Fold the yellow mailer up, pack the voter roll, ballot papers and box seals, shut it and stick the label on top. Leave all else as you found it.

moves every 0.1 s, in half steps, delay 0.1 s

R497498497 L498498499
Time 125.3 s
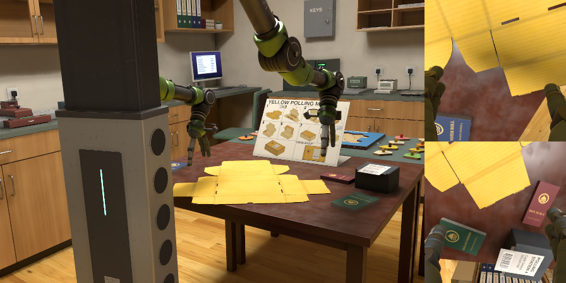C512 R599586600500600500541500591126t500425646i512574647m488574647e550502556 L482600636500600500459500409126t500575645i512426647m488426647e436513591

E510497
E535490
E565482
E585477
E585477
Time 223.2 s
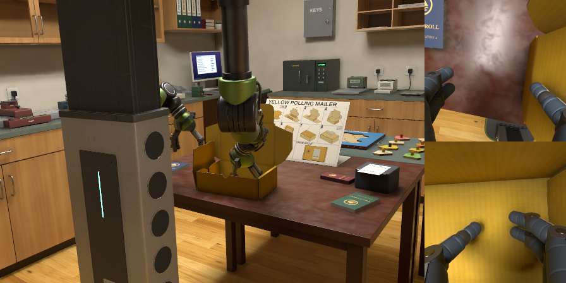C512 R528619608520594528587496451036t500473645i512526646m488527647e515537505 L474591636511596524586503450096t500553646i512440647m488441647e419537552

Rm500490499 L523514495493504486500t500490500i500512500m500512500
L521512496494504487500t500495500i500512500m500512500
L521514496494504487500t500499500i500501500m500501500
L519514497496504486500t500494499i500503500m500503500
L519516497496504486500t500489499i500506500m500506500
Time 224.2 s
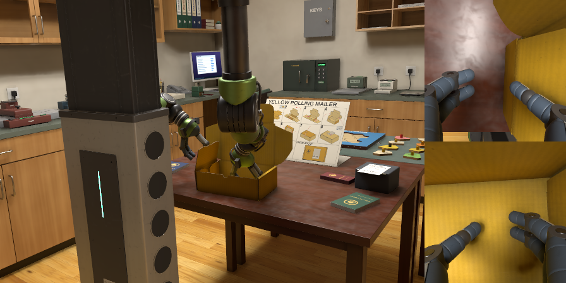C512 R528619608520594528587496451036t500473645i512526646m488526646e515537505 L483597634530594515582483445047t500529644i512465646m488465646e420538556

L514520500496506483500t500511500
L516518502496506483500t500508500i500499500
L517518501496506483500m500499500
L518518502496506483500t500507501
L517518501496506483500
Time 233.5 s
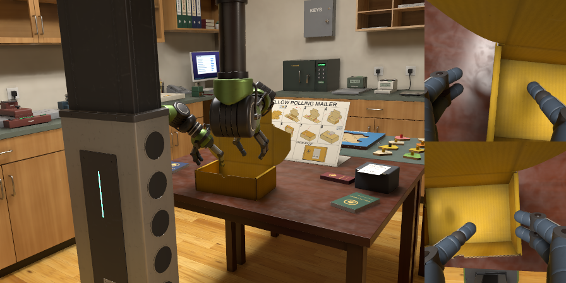C512 R532587597518594530587499451050t500466645i512533646m488534647e511537490 L494603631524588541586501448085t500552646i512450647m488450647e415537549

R600416394506506498500 L424464511485502510500i500485499m500485499
R600416394504506499500 L403496561482504512500t500507499m500492499
R601418396504508499500 L392520602478504514500m500496499
R599422402504508499500 L385532620477506515500
R572444427 L383536629477506515500t500501500
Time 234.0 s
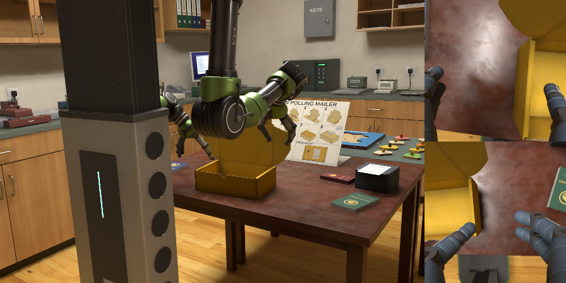C512 R552571577519592533585501447050t500466645i512533646m488534647e502536484 L480596635519593531584500446126t500574646i512426647m488426647e417537550

R541468457 L381536628478506517500
L381536628478506517500
L381534628478506517500
L382534627478506517500
L388532621478506517500
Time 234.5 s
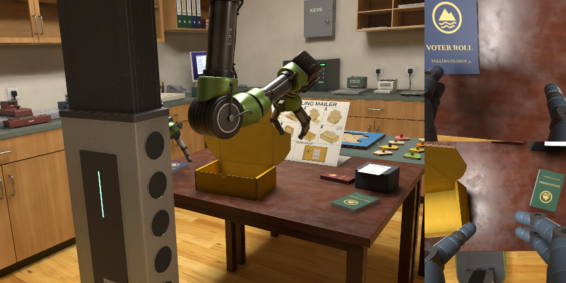C512 R561564568520592534584502445050t500466645i512533646m488534647e500536486 L454605663509599513582500442126t500576645i512426647m488426646e424535578

L418522587
L452510548491502508500
hold
hold
hold
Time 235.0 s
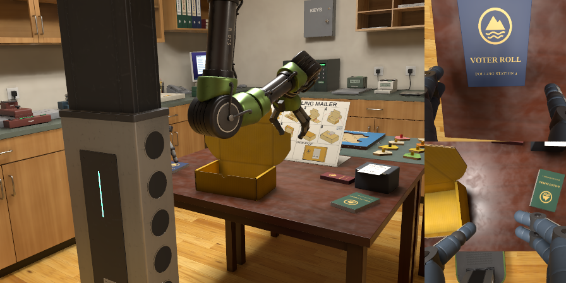C512 R561564568520592533584502445050t500466645i512533646m488534647e500536486 L441609676503600504580500441126t500576645i512426647m488426646e423527602

L501498497500500500500
hold
hold
B501499501
B508495505
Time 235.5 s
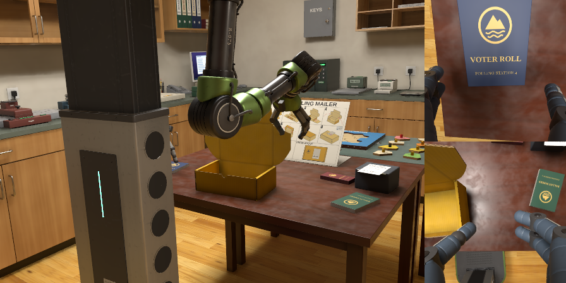C512 R561564568520592533584502445050t500466645i512533646m488534647e500536486 L441609676503600504580500441126t500576645i512426647m488426646e423527602

B520487514
B534479523
B542474528
R513506506 B543473528
B537476525
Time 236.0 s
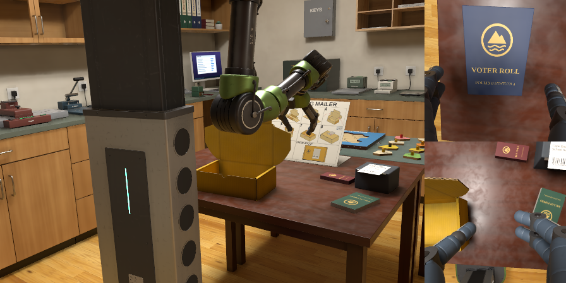C512 R572564582518592535587502451050t500466645i512533646m488534647e515536496 L446608682503600504584500446126t500576645i512426647m488426646e431527606

B526483518
hold
hold
hold
hold
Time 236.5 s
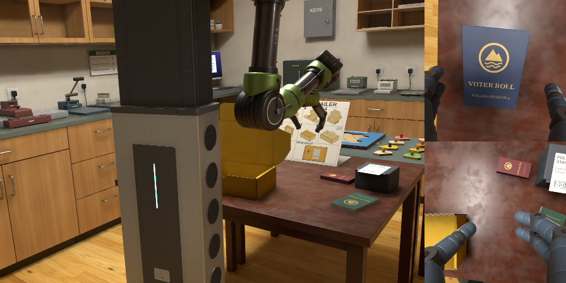C512 R580564592516592535589502455050t500466645i512533646m488534647e527536503 L449609686502600504587500450126t500576645i512426647m488426646e438527609

hold
hold
hold
hold
hold
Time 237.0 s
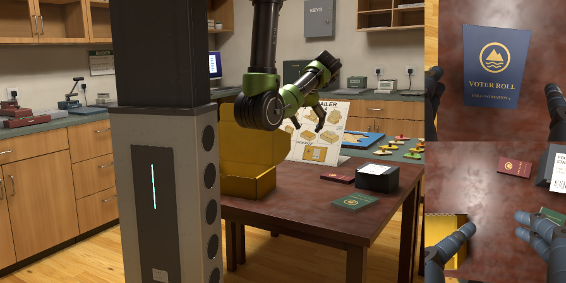C512 R579564592516592535589502455050t500466645i512533646m488534647e528536504 L449609686502600504587500450126t500576645i512426647m488426646e438526610

hold
hold
hold
hold
hold
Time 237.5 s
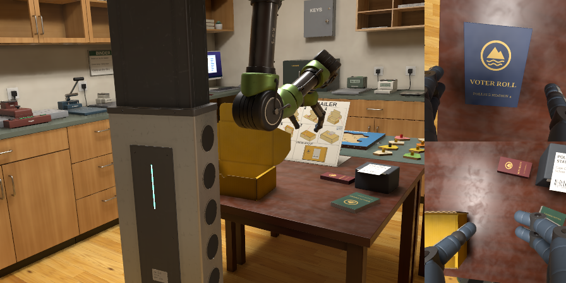C512 R579564591516592536589502455050t500466645i512533646m488534647e528536504 L448609686503600504587500450126t500576645i512426647m488426646e438527610

L503528501t500495500i500505500m500506500
L501554502
L501566502t500495500i500505500m500505500
L501560502t500496500i500504500m500505500
L502542499t500496500i500505500m500505500
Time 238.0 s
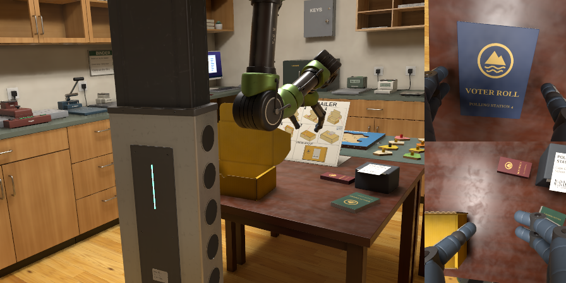C512 R579564591516592536589502455050t500466645i512533646m488534647e528536504 L448616686503600504587500450121t500570646i512432647m488432647e437524614

L501528497t500496500m500505500
L501514497t500496500i500504500m500505500
Lt500496500i500504500m500505500
Lt500496500i500504500m500505500
Lt500496500i500504500m500506501
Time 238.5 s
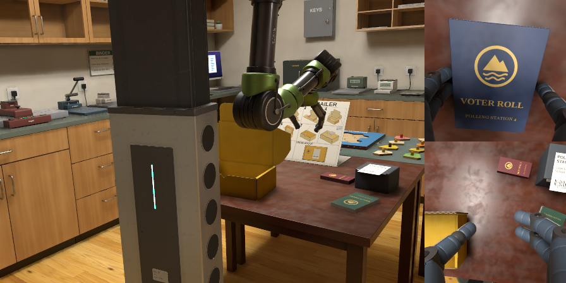C512 R579564591516592536589502455050t500466645i512533646m488534647e528536504 L448621687502600504587500450109t500564646i512438647m488438646e437521619

Lt500496500i500499500m500506501
Lt500496500m500507501
Lt500501500
hold
Lt500496500i500503500m500504501
Lt500488501i500508501m500510502
Lt500481501i500513502m500515502
Lt500482501i500513502m500517502
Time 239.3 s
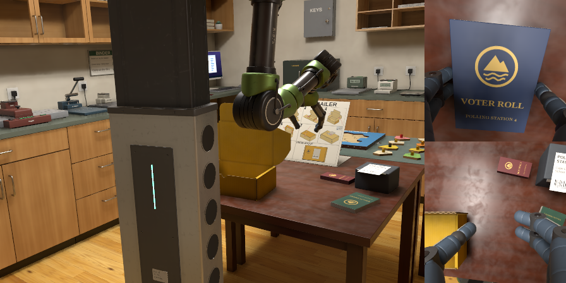C512 R579564591516592536589502455050t500466645i512533646m488534647e528536504 L448621687502600505587501450101t500558646i512440647m488440646e437521619

Lt500482500i500515501m500518501
L500500496t500483501m500519501
L500494496
L500486496
L501466497
L500448500
L501452497
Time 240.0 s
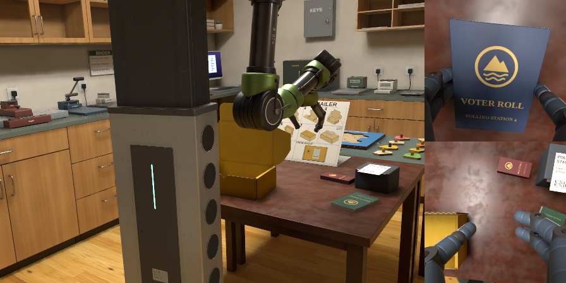C512 R579564592516592535589502455050t500466645i512533646m488534647e528536504 L448620687502600504587500450099t500558645i512441647m488441646e437523617

hold
hold
hold
hold
hold
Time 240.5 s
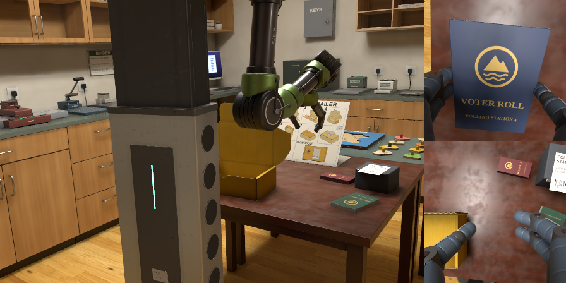C512 R579564591516592536589502455050t500466645i512533646m488534647e528536504 L449614687502600504587500450099t500558645i512441647m488441646e438525613

L499496498
hold
L498494496
L500494496
hold
L500496496
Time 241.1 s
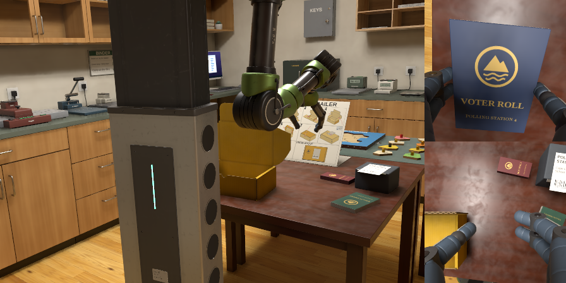C512 R579564591516592536589502455050t500466645i512533646m488534647e528536504 L448614687502600504587500450099t500558645i512441647m488441646e438525613

hold
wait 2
R532532488495510503500t500491500i500509500m500508500 L508472467502500499500
R563564479487520506500t500483500i500517500m500516500 L519446435504502498500
R591594468483530511500t500476500i500524500m500524500 L527424402
R602606458481534512500t500475500i500525500m500527500 L532414385505502497500
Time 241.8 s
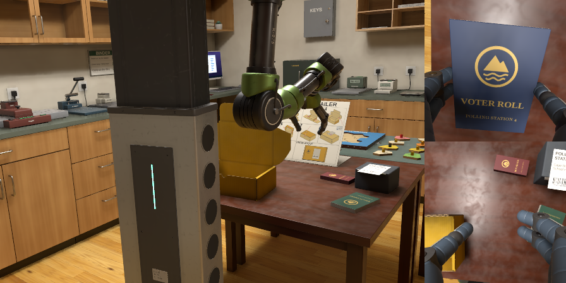C512 R582568591516593533587502451064t500459646i512540647m488540647e528536505 L449611683503600505587500450099t500558645i512441647m488441646e438528607

R602614444479534513500t500481500i500520500 L535420373
R595614434480534514500 L535432366505500497500
R581614417479534515500 L537450360504502496500
R570610404479534515500 L540468357
R561608393481534516500 L550482359503502496500
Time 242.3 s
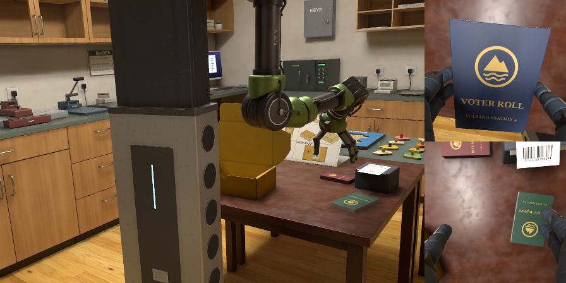C512 R601590580512598516574502433117t500432646i512567647m488566647e534537513 L456596659504600509586501449099t500558645i512441647m488441646e441537577

R554606390481532516500 L563492363503500496500
R540580415487524513500 L583496375505500497500
R523548448 L599498390505502497500
L613498405504502496500
L621500417504502496500
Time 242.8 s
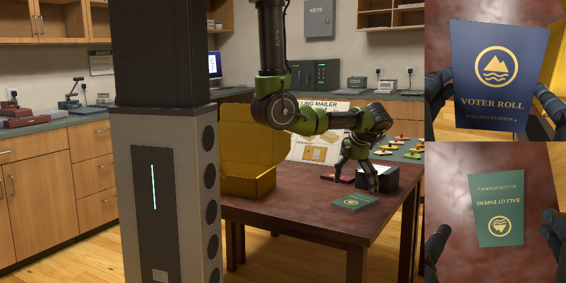C512 R611608561504600504560501420118t500432646i512567647m488566647e540538516 L470594634506599512586501449099t500558645i512441647m488441646e439536551

R498500496499502498500 L627500423
L631500427503500496500
L634502428
L635504430500500496500t500482501m500517501
L635510443
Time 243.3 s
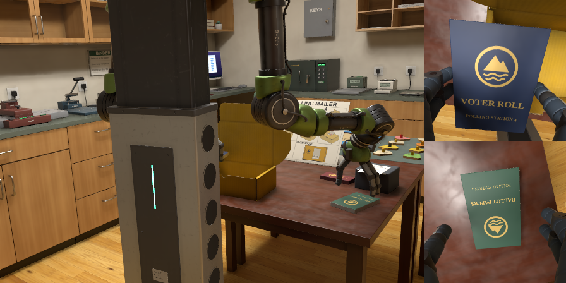C512 R612609560504600503558500419118t500432646i512567647m488566647e540538516 L494595618507599514585502448099t500558645i512441647m488441646e429535547

R500498500 L632516460
L602522480
L563528491
L528536497
L508544498
